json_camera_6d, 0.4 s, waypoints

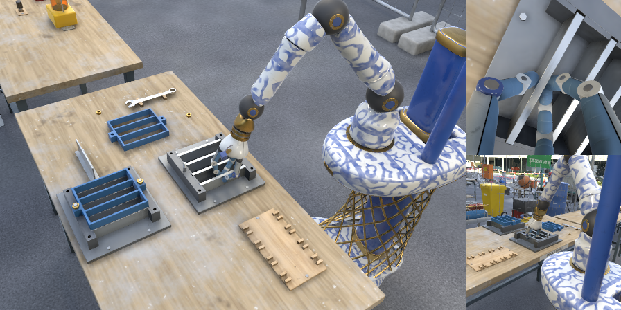R -32 65 1382, -34 81 48, -55 -58 60, 5, tips 0 -15 146, 6 6 143, -5 6 143. Base. Camera 1031, 5 -73 -68
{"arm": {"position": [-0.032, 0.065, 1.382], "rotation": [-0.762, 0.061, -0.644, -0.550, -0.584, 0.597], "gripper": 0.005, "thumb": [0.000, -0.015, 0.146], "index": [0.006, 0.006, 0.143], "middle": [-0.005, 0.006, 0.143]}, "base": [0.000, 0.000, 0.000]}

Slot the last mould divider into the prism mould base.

{"arm": {"position": [-0.031, 0.064, 1.384], "rotation": [-0.763, 0.064, -0.643, -0.551, -0.583, 0.597], "gripper": 0.013, "thumb": [0.000, -0.020, 0.145], "index": [0.011, 0.009, 0.143], "middle": [-0.011, 0.009, 0.143]}, "base": [0.000, 0.000, 0.000]}
